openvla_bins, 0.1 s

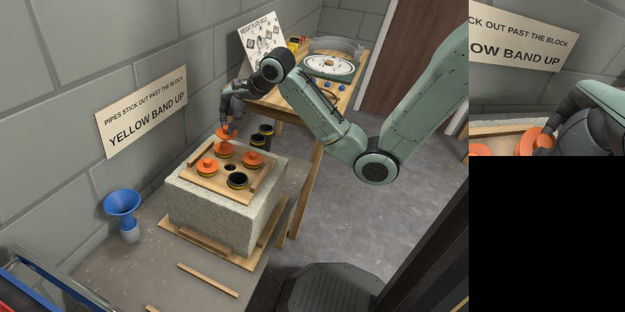R -21 -92 894, -22 84 50, -48 -54 70, 8, tips 21 38 148, 21 75 150, 8 54 76, -14 52 67. Base. Camera 800, 6 -78 -62

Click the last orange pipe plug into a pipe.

133 142 117 129 126 125 0 128 128 128 128 128 128 128 128 128 128 128 128 128 128 128
